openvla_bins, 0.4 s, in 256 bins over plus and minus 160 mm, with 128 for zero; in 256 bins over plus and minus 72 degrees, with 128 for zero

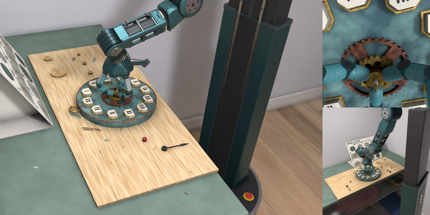R -148 -43 1454, -9 80 59, -29 55 -79, 20, tips 0 -19 136, 16 9 136, -16 9 136. Base. Camera 889, 9 -80 -60

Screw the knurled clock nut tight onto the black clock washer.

128 128 128 121 193 176 9 128 128 128 128 128 128 128 128 128 128 128 128
